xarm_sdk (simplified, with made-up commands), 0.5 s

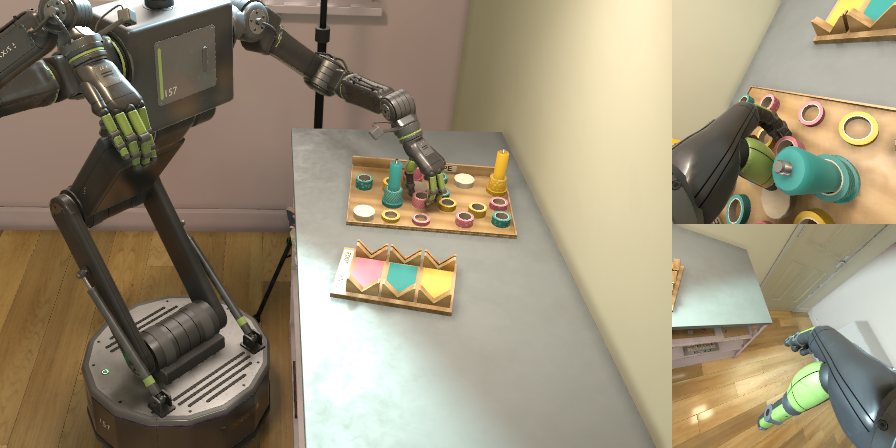R 375 -360 412, 0 0 -100, 100 0 0, 96, tips 15 -12 123, 21 106 124, 4 106 125, -13 107 122, -28 104 102. L 483 383 34, 1 1 -100, -100 0 -1, 35, tips 15 -22 124, 24 -72 125, 6 -72 125, -10 -40 62, -21 -39 56. Base. Camera 1393 -1064 1081, -52 65 -56, 75 65 5
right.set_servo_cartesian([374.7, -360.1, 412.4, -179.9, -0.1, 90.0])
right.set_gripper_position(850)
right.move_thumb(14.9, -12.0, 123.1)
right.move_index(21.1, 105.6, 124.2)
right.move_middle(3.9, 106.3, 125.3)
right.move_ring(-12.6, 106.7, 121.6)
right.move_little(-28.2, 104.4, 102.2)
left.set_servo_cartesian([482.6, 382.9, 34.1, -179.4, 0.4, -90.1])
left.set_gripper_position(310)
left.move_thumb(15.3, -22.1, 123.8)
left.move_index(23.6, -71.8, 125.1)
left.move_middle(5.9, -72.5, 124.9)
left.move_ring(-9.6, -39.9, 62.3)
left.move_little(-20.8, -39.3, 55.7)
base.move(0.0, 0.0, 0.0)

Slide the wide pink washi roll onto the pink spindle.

right.set_servo_cartesian([374.8, -360.1, 412.4, -180.0, -0.1, 90.0])
left.set_servo_cartesian([461.1, 409.9, 116.8, -179.4, 0.4, -90.1])
left.set_gripper_position(177)
left.move_thumb(16.1, -34.3, 121.3)
left.move_index(22.8, -64.6, 123.5)
left.move_middle(5.9, -65.9, 123.2)
left.move_ring(-9.5, -40.8, 57.2)
left.move_little(-20.7, -39.6, 52.7)
